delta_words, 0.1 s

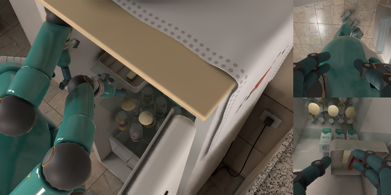R -106 974 589, 32 80 50, -85 1 53, 37, tips 0 -28 146, 12 27 147, -12 26 147. L -291 903 572, -24 94 -23, 75 3 -66, 40, tips 0 29 145, 12 -28 147, -12 -28 147. Camera 1085, 0 87 49, 100 0 0

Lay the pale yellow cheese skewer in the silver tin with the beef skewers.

done
